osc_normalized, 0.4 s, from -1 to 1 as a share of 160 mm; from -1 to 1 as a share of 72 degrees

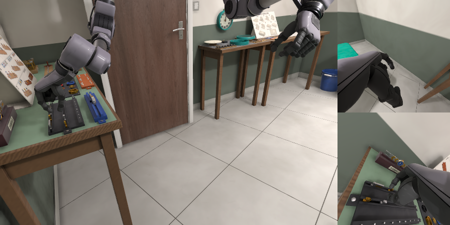R 371 -556 922, -16 -10 -98, -20 -97 13, 4, tips 15 32 124, 22 60 125, 5 43 74, -11 40 66, -27 37 59. L 607 106 1056, -28 -57 -77, -93 35 7, 32, tips 15 -14 109, 24 -79 111, 5 -43 74, -11 -40 66, -27 -38 59. Base. Camera 1064 -370 1197, -85 26 -47, 32 94 -6

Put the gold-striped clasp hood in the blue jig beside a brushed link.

[0.163, -0.107, -0.132, 0.000, 0.000, 0.000, 0.91, 0.000, 0.000, 0.000, 0.000, 0.000, 0.000, 0.000, 0.000, 0.000, 0.000, 0.000, 0.000, 0.000, 0.000, 0.000, 0.000, 0.000, 0.000, 0.000, 0.000, 0.000, 0.32, 0.000, 0.000, 0.000, 0.000, 0.000, 0.000, 0.000, 0.000, 0.000, 0.000, 0.000, 0.000, 0.000, 0.000, 0.000, 0.000, 0.000, 0.000]
